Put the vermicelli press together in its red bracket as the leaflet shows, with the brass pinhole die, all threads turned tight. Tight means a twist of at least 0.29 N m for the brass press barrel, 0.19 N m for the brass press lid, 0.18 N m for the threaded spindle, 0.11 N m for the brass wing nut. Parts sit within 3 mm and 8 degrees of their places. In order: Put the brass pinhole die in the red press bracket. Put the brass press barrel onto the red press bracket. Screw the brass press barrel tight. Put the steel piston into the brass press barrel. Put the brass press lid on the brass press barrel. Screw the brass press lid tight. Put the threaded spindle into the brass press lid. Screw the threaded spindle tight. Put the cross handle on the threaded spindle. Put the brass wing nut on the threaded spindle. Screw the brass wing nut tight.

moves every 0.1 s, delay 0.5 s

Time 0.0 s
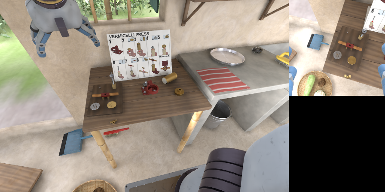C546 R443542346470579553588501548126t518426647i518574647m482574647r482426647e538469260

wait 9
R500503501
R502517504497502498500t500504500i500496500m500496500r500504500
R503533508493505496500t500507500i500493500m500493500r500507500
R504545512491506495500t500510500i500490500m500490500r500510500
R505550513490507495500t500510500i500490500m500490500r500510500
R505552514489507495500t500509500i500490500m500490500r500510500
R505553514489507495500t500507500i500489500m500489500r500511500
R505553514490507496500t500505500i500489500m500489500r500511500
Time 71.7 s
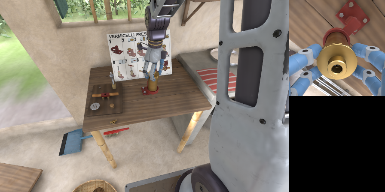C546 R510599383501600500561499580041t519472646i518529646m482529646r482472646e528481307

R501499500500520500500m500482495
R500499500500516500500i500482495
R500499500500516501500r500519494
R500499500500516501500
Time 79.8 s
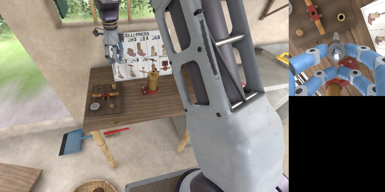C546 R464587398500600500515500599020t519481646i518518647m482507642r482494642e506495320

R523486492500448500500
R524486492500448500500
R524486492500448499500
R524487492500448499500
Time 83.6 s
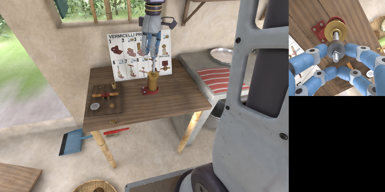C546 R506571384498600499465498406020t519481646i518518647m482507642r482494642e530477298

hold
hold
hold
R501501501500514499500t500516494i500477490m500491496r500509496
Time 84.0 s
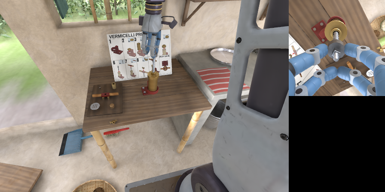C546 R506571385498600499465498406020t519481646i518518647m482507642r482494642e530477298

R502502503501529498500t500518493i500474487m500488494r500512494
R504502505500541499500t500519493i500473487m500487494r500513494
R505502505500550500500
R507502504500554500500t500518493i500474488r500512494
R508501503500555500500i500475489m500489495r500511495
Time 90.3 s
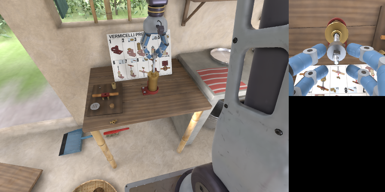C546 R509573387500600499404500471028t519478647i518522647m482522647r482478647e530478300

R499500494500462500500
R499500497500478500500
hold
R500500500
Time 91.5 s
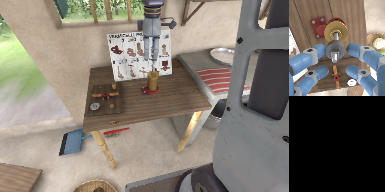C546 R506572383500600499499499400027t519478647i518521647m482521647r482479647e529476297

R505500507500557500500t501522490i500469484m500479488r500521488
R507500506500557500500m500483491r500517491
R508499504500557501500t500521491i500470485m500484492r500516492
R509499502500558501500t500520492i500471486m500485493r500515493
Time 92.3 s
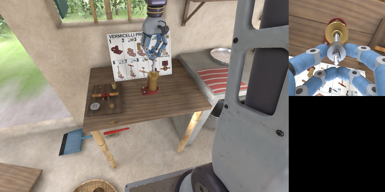C546 R509573387500600500406500466019t519482646i518518646m482505641r482495641e530478300

R507500493500557501500t500515494i500476490m500490495r500510495
R505500492499557501500i500477491m500491496r500509496
R503500492499558500500t500513495i500478491m500492496r500508496
R502500491500558500500i500479491r500507496
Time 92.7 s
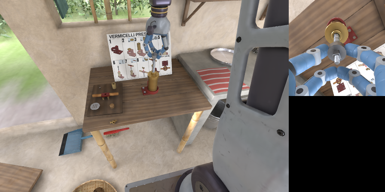C546 R512573387500600500413500550019t519483646i518518646m482505642r482495642e531477299

R500500491500557500500m500493497r500507497
R498500491500557501500t500512495i501480492m500494497r500506497
R496500492499557501500i501481492
R495500493499557501500i501481492
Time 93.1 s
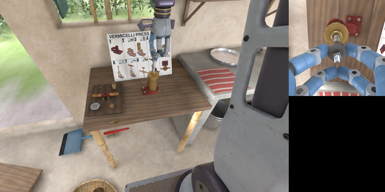C546 R515573384500600500482500598020t519482646i518518647m482506642r482494642e532476297

R494500494499558500500
R493500496500558500500t499513495i501480492
R492500498500557500500
R491500499500557501500t499515494i501480491m500492496r500508496
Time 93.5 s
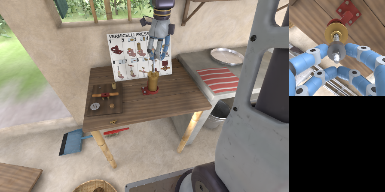C546 R514573380500600501563500578020t519482646i518518647m482506643r482494642e532475294

R492500501499558501500
R493500503499556501500
R494500503500549500500i501480492r500507497
R495500503500539500500
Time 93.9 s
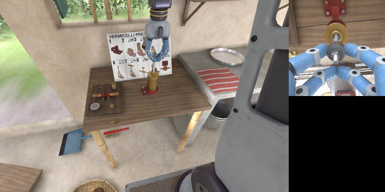C546 R511573379500600500600500502020t518481646i518517646m482506643r482494642e532475293

R497499502500522500500
hold
R499500499500501500500
hold
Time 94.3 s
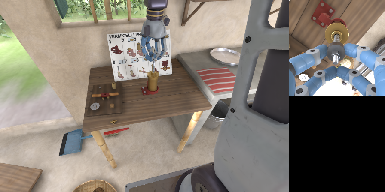C546 R507573380500600500568500427020t518481646i518517646m482506642r482494642e530475294

Rt500511496i501485494m500495497r500505497
R499499499500498500500t500504499i500495498m500498499r500502499
R500499498500494500500t500499500i500501500m500501500r500499500
R501500497500484500500
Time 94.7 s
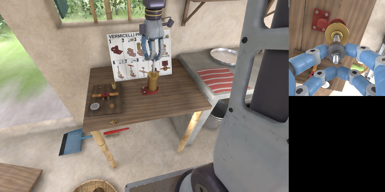C546 R507573381500600500546500411020t518481646i518517646m482506642r482494642e530476295

R502500496500472500500i500501500m500501500r500499500
R504500495500459500500t500500499m500501500r500499500
R506500495500450499500t500497500i500503500m500503500r500497500
R507500497500447499500
R508500498500446499500t500497500
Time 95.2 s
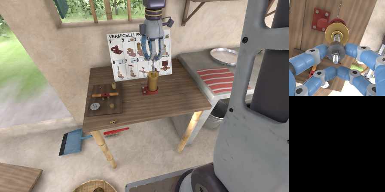C546 R507573381500600501548500413022t518480647i518518647m482507642r482493643e530476295

R508500500500446499500t500499500i500501500m500508502r500492502
R508500501500446500500t500501500m500509503r500491503
R508500503500446500500t500502500m500509503r500491503
R507500504500447499500m500506502r500494502
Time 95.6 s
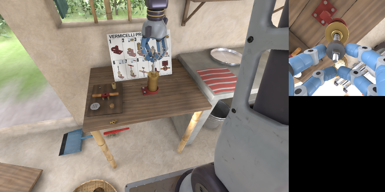C546 R508573379500600500588500453025t518478646i518520647m482508643r482492643e531475293

R506500506500447499500m500504501r500496501
R505500507500446500500
R503500508501446500500
R501500508501446499500
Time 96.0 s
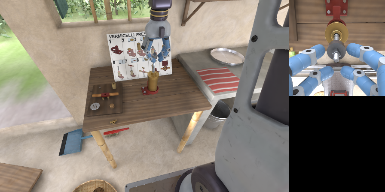C546 R512573379500600500595500532030t518476647i518522647m482515644r482485644e532475293

R499500508500446499500
R498500508500446499500
R497500507500447500500
R495500506500447500500
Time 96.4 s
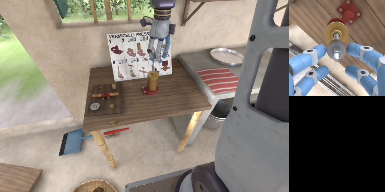C546 R515573381500600500543500590028t518478647i518522647m482521646r482479646e532475294

R494500506500446499500
R493500504501446499500
R492500503500446500500
R492500501500446500500
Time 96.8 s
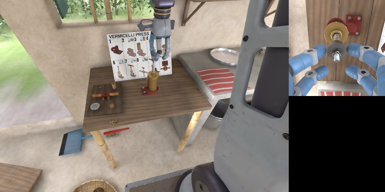C546 R515573385500600500464500593028t518478647i518522647m482521646r482479646e532476297

R492501499500447499500
R492500497501447499500
R493500497501446500500
R494499495500446500500
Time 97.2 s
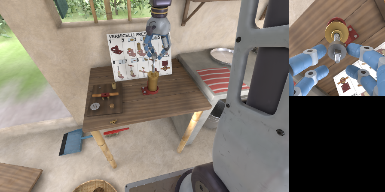C546 R512573387500600500407500538028t518478647i518522647m482521646r482479646e531477299

R495500494500446499500
R496500493500448499500
R498500493500454500500
R499500494500462500500
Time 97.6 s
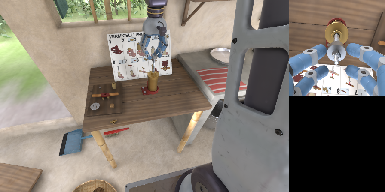C546 R508574387500600500409500459028t518478647i518522647m482521646r482479646e530478300

R499500497500478500500
R499500499500492500500
hold
hold
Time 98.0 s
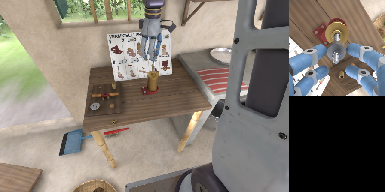C546 R506573384500600500466500406028t518478647i518522647m482521646r482479646e529477298

R501500501500504500500t501502500i500498500m500499501r500501501
R501499501500509500500t501505500i500494500m500496501r500504501
R501500503500519500500m500496500
R501500505500532500500t500501500i500497500m500497500r500503500
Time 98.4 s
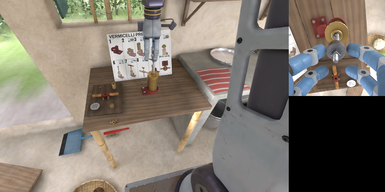C546 R506573383500600500502500400028t518478647i518522647m482521646r482479646e529477297

R502500507500545500500t500511496i500485494m500485494r500515494
R503500507500553501500t500520491i500471485m500473486r500527486
R505501507500557501500t500523488i500467481m500470483r500530483
R507500506500558501500t500520491i500470485m500483491r500517491
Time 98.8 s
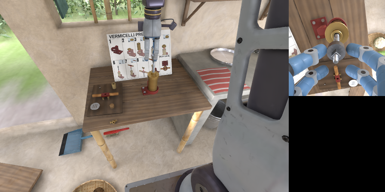C546 R506573383500600500496500400025t519479647i518520647m482521647r482479647e529477297

R508500504500557501500t500520492m500484493
R508500503500557501500i500470486m500485493
R509500501499558500500
R509500499499558500500t500519492i500472487m500486493r500514493
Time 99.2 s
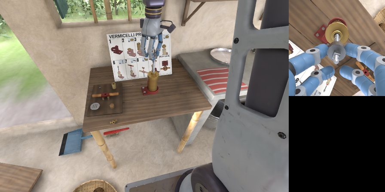C546 R507573386500600500438500421020t519482646i518518646m482507642r482493642e529477299

R508500497500558501500t500517493i500473488m500488494r500513494
R508500495500558501500t500516494i500475489m500490495r500511495
R507500494500558500500t500515494i500477490m500491496r500510496
R505500493500557500500t500514495i500477491m500492497r500509496
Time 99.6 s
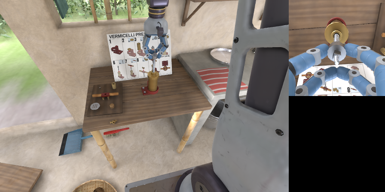C546 R510574387500600500400500496019t519483646i518518646m482505642r482494642e530478300

R503500492500557501500t499513495i500478491m500493497r500508497
R502500491500558501500i500479492m500493497r500507497
R500500491500558500500t499512495i500480492m500494497r500506497
R498500491499558500500t500512496i500481493m500495498r500506498
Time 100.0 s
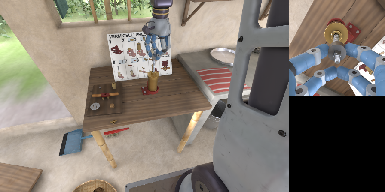C546 R513574386500600500433500574019t519483646i518518647m482505642r482494642e532477299

R497500492499558501500t500511496i500482493r500505498
R496500493500557501500m500496498
R494500494500557500500i500483493r500504498
R493500496499558500500t500511496m500497498
